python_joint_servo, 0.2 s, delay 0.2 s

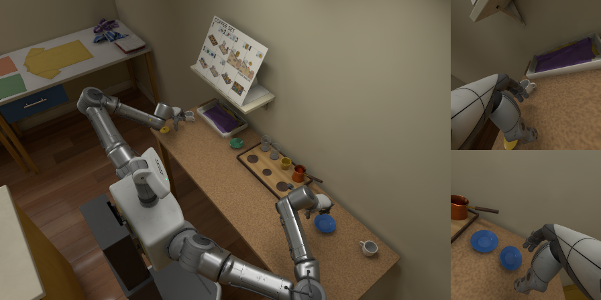R joints 54 75 -46 127 52 -86 77, 625 -332 162, 5 -1 -100, 97 -26 5, 69, tips 12 8 134, 26 93 136, 7 93 135, -11 43 71. L joints 21 114 -50 130 40 -49 102, 494 565 94, 6 3 -100, -80 -60 -7, 67, tips 12 -9 134, 25 -93 135, 7 -93 135, -11 -44 71. Torso joints 651. Base. Camera -116 -690 1360, 40 54 -74, 79 -61 -1
right.servo_j([0.942, 1.309, -0.807, 2.217, 0.901, -1.501, 1.345])
right.gripper.move(0.069)
right.move_thumb(0.012, 0.008, 0.134)
right.move_index(0.026, 0.093, 0.136)
right.move_middle(0.007, 0.093, 0.135)
right.move_ring(-0.011, 0.043, 0.071)
left.servo_j([0.365, 1.994, -0.864, 2.267, 0.697, -0.858, 1.776])
left.gripper.move(0.067)
left.move_thumb(0.012, -0.009, 0.134)
left.move_index(0.025, -0.093, 0.135)
left.move_middle(0.007, -0.093, 0.135)
left.move_ring(-0.011, -0.044, 0.071)
torso.move(0.651)
base.move(0.000, 0.000, 0.000)

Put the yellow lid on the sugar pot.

right.servo_j([0.944, 1.308, -0.807, 2.217, 0.902, -1.503, 1.344])
right.move_ring(-0.011, 0.044, 0.070)
left.servo_j([0.357, 2.122, -1.020, 2.192, 0.724, -0.734, 1.885])
left.move_index(0.025, -0.092, 0.135)
